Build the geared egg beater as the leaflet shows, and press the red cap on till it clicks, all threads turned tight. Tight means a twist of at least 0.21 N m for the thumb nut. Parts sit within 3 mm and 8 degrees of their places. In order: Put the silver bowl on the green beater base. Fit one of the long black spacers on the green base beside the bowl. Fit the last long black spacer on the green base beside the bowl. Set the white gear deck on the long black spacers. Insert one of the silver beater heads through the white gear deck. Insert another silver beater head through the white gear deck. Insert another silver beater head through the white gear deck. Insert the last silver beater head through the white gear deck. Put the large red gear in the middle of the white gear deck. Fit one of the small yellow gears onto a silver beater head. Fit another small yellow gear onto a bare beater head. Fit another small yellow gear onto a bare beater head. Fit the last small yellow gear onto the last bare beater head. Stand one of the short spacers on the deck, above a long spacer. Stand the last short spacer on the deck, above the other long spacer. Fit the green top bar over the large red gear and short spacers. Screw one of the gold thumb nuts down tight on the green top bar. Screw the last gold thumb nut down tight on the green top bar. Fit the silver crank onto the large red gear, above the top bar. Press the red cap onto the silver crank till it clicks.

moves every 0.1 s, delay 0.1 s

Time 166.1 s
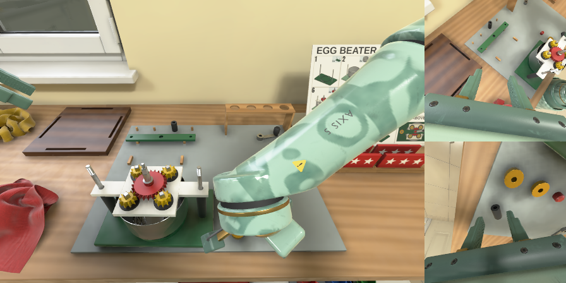C542 R529597297536590525442500582043e566504295 L409549341554579530548501412050e367539262 E500542

R502509503499499501500
R504517505498499502500
R506519506
R506516505
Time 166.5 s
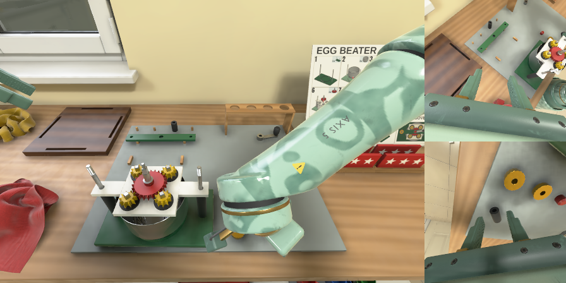C542 R531602298534591524441501581043e568508297 L409549341554579530548501412050e366539262 E500542

R504511503
R502506502500499501500
hold
R501501500500500500500
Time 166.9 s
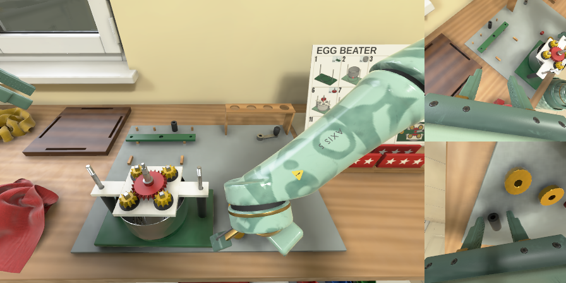C542 R532606300533591524441500581043e569511298 L409549341554579530548501412050e367539262 E500542

hold
R501501499500500500460
R501501499500500500460
R501501500500500500473
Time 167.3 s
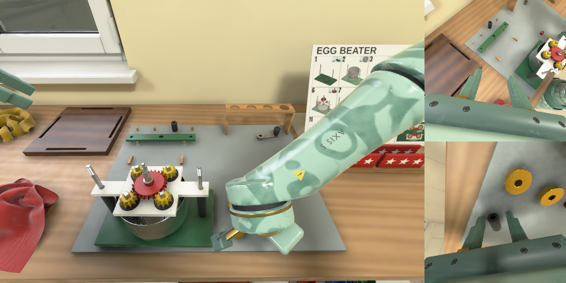C542 R532606300533591524441500581018e569511298 L409549341554579530548501412050e366539262 E500542

hold
hold
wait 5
R501492500
R501482500499500500500e506486493
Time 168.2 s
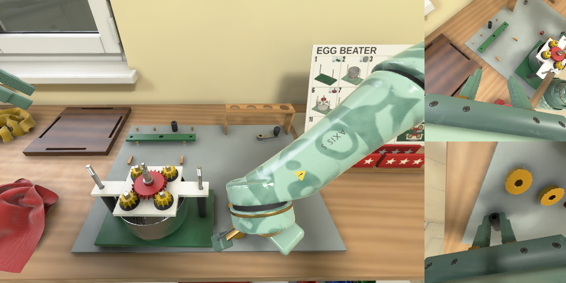C542 R532605300533591524441500581018e569510297 L409549341554579530548501412050e367539262 E500542

R499474499497500504500e517481488
R498471498494500508500
R498470497490499511500
R497469497489499513500
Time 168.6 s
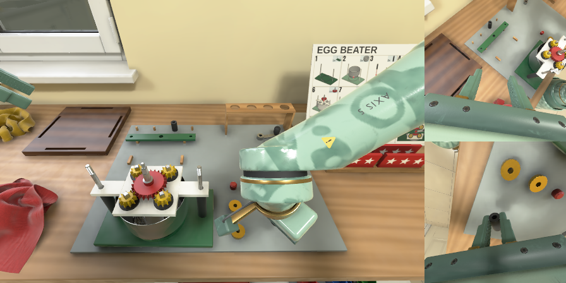C542 R531593299523596516440501580018e581503291 L409549340554578530548501412050e367539262 E500542

R497468497489499514500
R496469497488499514500
R496468497488499514500
R497468497489498513500
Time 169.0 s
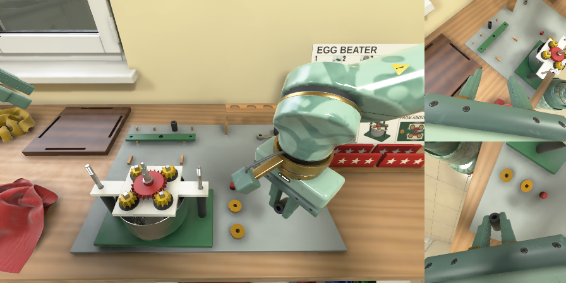C542 R530579298501600500439501579018e597504284 L409549340554578530548501412050e366539262 E500542

R496468497489498513500
R495469497488499514500
R493471498488499514500
R491473499488499514500
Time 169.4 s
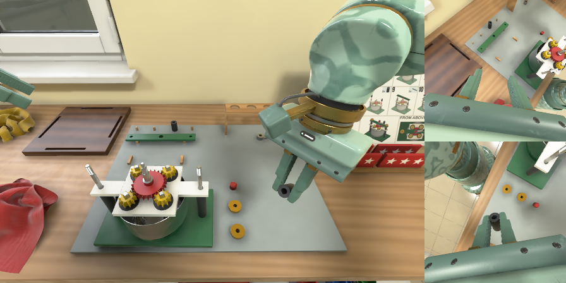C542 R527565297480597483436500577018e605507279 L409549340554579530548501412050e366539262 E500542

R489475500488499514500
R486478501488499513500
R482482503488499513500e496508508
R478487505488499514500e493510511
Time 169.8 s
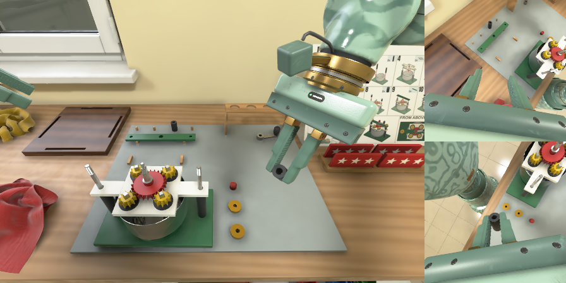C542 R521555298462586466435501576018e605511281 L409549341554579530548501412050e366539262 E500542

R474491506488499514500
R471494508488499514500
R469496509488499513500
R468497509488499513500
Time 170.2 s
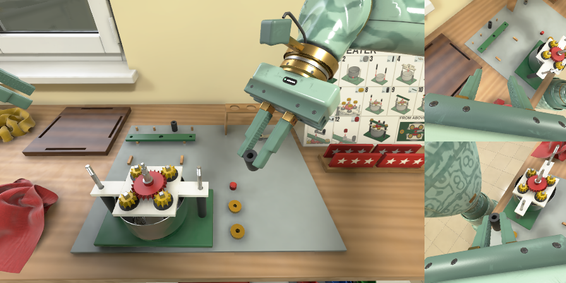C542 R509553302447569451433501574018e599518289 L409549341554579530548501412050e366539262 E500542

R468496509488499514500
R469497509488499514500
R473503508489500512500
R477508507491500510500
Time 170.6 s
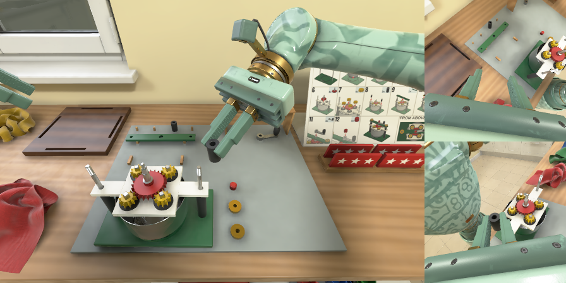C542 R496552306436548440432500573018e590528297 L409549341554579530548501412050e367539262 E500542

R487507503495500506500
hold
hold
hold
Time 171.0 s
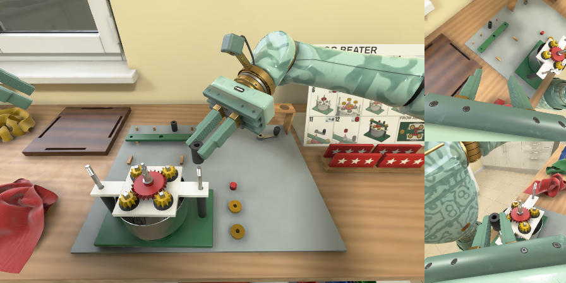C542 R493554307434542438432500573018e587532298 L409549341554579530548501412050e366539262 E500542

R500505499500500501500
R500509498499500502500
R501509498
R501508499
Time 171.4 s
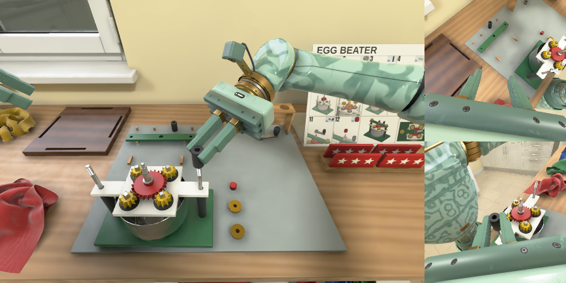C542 R493557307433540438432499573018e588535298 L409549341554579530548500412050e366539262 E500542

R500512500
R500517500
R500521499
R500522499
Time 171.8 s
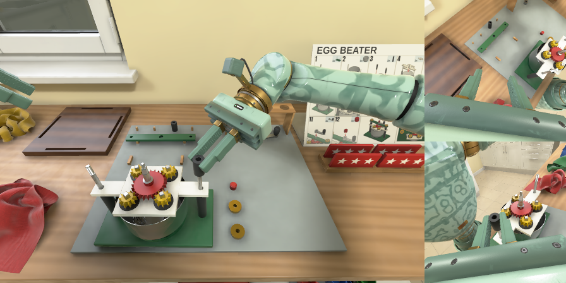C542 R493565307433540438432499573018e588539299 L409549341554579530548501412050e366539262 E500542

R500521500
R500519500
R501514499
R501509500
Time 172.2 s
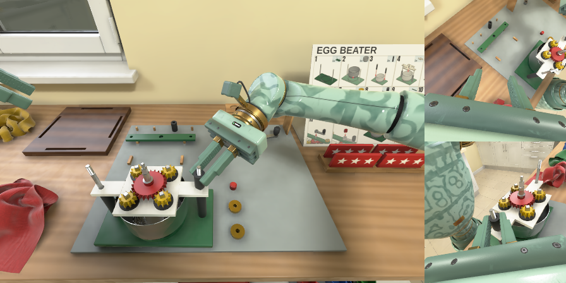C542 R493573307433540438432499573018e587543299 L409549341554579530548501412050e366539262 E500542

hold
hold
R500500500500500500500
hold
R500500500500500500514
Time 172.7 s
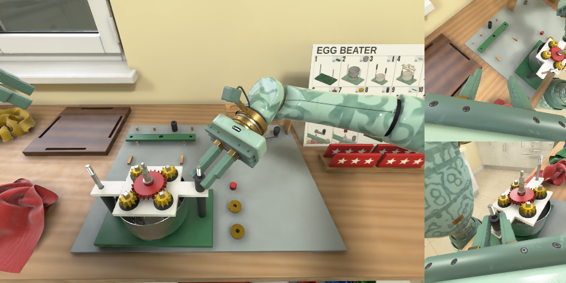C542 R493574307433540437432499573018e587543299 L409549341554579530548501412050e366539262 E500542

hold
hold
hold
hold
hold
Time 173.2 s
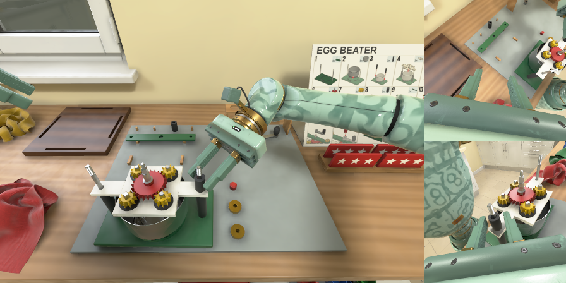C542 R493574307433540437432499573032e587543299 L409549341554579530548501412050e366539262 E500542

R500485499 L514510510498496502492
R501470499 L528521521497492503500
R503465501500501500500 L534526526497491504500
R507465503501503499500 L534525525497491504500
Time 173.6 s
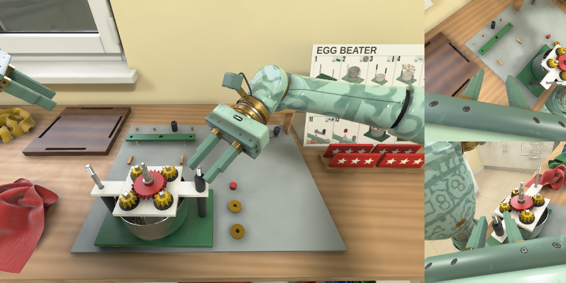C542 R493564307433540438432499573032e588538298 L418556348548582531556499417042e370541269 E500542

R517466506502508497500 L534525525497491504500
R528467510502514495500e532474482 L534524525498491504500
R534469513503516495500 L534524525498491504500
R535470514503516495500 L534524524497491504500
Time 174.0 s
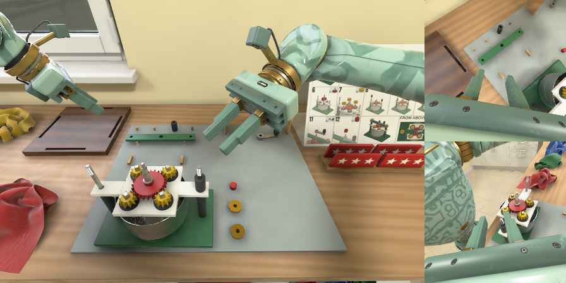C542 R504549311425546452446500584032e600528291 L433567359539586533566499425042e379543281 E500542

R536472515503516494500 L533524525497491504500
R537474515503517493500 L533525525497491504500
R539478515502517493500 L534525525497491504500
R541483516502516494500 L534524525497491504500
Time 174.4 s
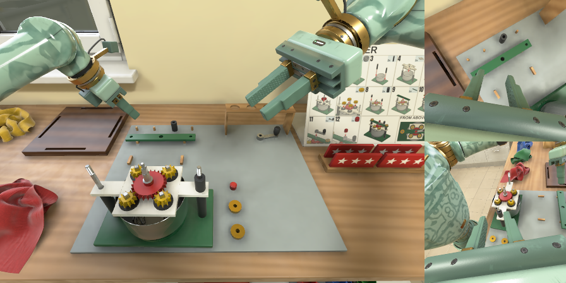C542 R520538318421555474470501595032e612521280 L448579370530590532575499434042e394545293 E500542

R543489516501516494500 L533524525497491504500
R544493516500516493500 L533524524497491504500
R545496517500516493500 L533524524497491503500
R547499517501517493500 L531522523497491503500
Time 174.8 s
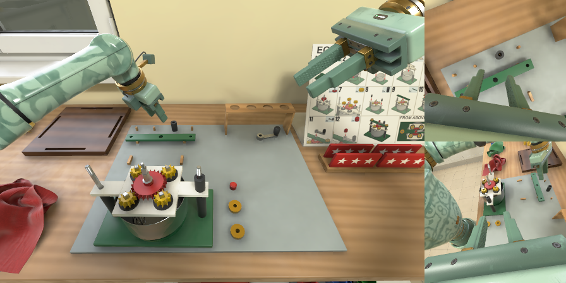C542 R540535325422563494494502600032e620519269 L462590380521593530583499444042e414547302 E500542

R548501517500517493500e513497479 L520514514
R548501517500516493500
R545501515500516493500 L499499500501499500500
R544505516500517493500
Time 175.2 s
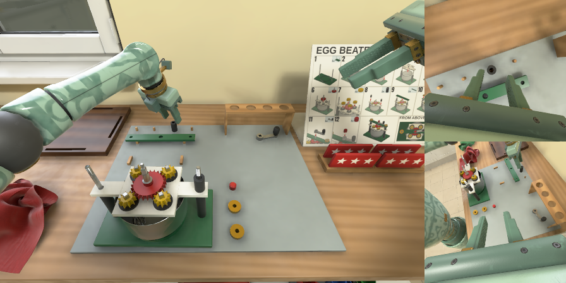C542 R561536332430570513520502598032e625519261 L467594384518594529586500448042e423547305 E500542

R541510515499517493500
R534517512499517493500
R524525508499516493500
R516530505499515493500
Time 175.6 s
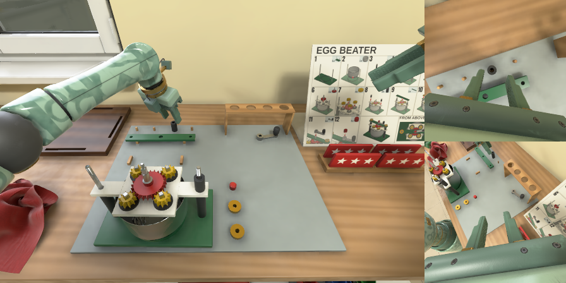C542 R576543337442577528544501590032e628522256 L467594384518594530586500448042e423547305 E500542

R509521503499510496500
hold
hold
hold
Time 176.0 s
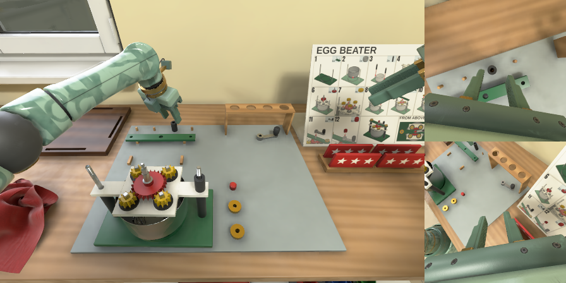C542 R579549338447579532552500586032e629524254 L467594384518594530586500448042e423547305 E500542

hold
hold
L499500500
hold
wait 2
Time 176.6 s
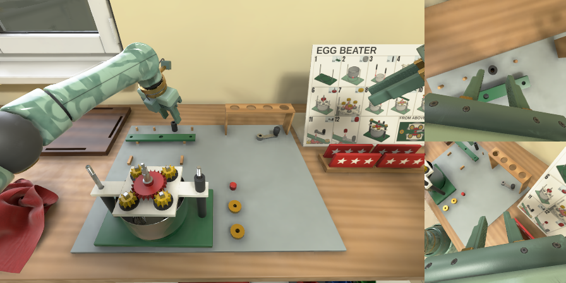C542 R578549338447579532552500586032e629524254 L467594384518594530586500448042e423548305 E500542

L500509503
L499519507
L501521508
L502518506
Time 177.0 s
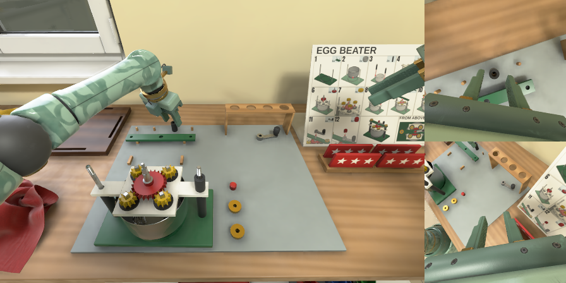C542 R578549338447579532552500586032e629524254 L467601387518594529586500448042e427550305 E500542

L502512504500500500500
L502507502
hold
hold
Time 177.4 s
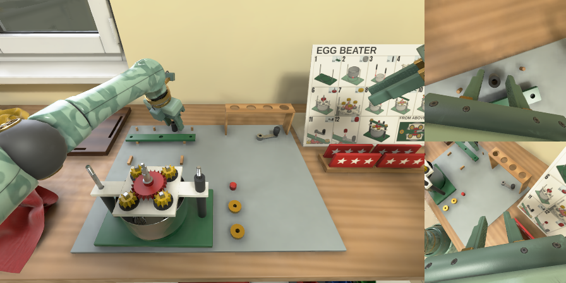C542 R578549338447579532551500586032e629524254 L468605388518594529586500448042e430552305 E500542

hold
hold
L500500500500500500460
L500500500500500500460
L500499500500500500472
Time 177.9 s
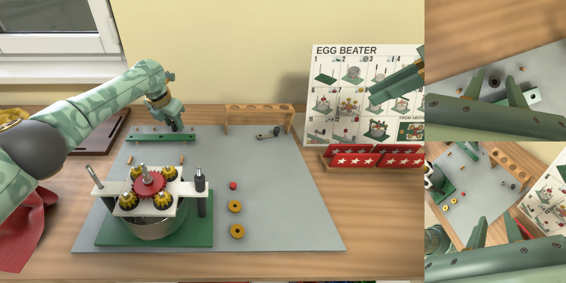C542 R578549338447579532551500586032e629524254 L468605388518594529586500448019e431552305 E500542

L500499499
hold
hold
L500490499
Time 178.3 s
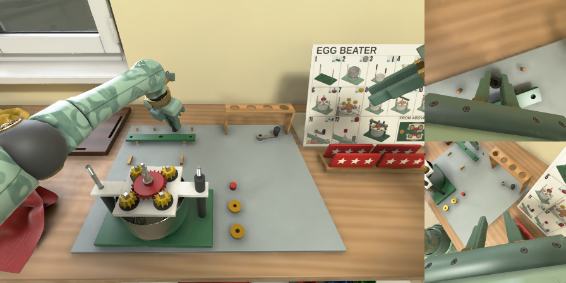C542 R578549338447579532551500586032e629524254 L468605388518594529586500448018e431552305 E500542

L499481497
L497475487500501500500
L494474475500503500500
L490475465500504500500
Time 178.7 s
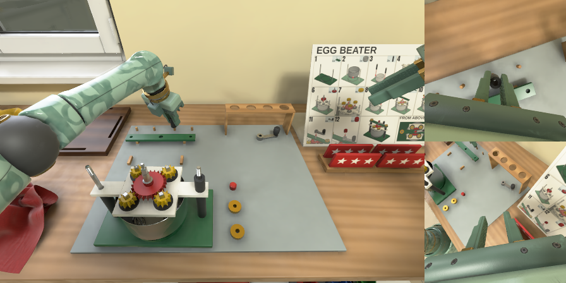C542 R578549338447579532551500586032e629524254 L467597384518594529585500447018e421549304 E500542

L488476459499504500500
L488476456499504500500e457488485
L489475455499505500500
L489475455499505500500
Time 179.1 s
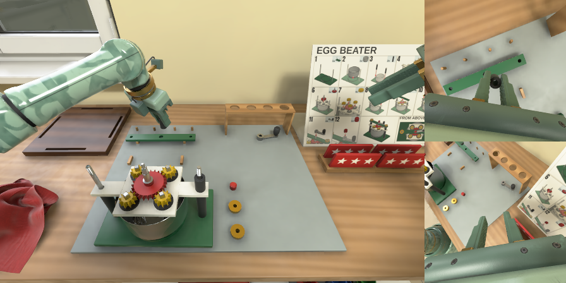C542 R578549338447579532551500586032e629524254 L462586367520594529582501442018e402545298 E500542

L488475455499504500500
L488475456499504500500
L489474456499505500500
L489475456498505500500
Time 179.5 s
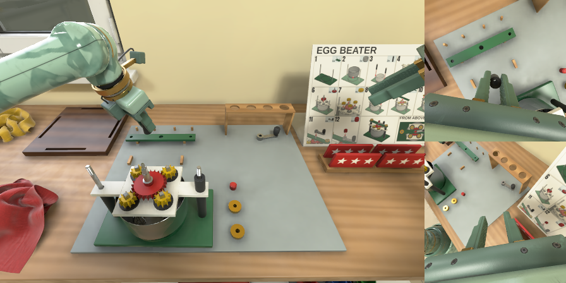C542 R578549338447579532551500586032e629524254 L457575348522594528578501437018e389539290 E500542

L489475455498505500500
L489474456499504500500
L489474456499504500500
L489474456499505500500
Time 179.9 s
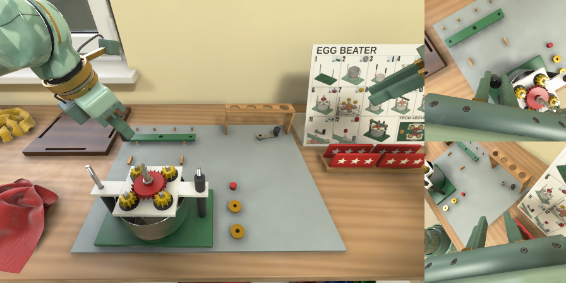C542 R578549338447579532551500586032e629524254 L453564329524594526573500432018e379533280 E500542

L489476457499505500500
L491485462499504500500
L493495470499503500500
L496499483
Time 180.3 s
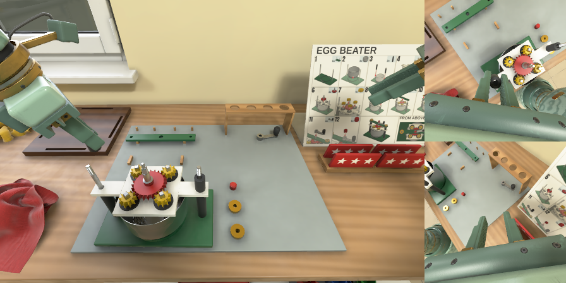C542 R578549338447579532551500586032e629524254 L448556312525594524569500427018e372529271 E500542

hold
hold
hold
L498505498
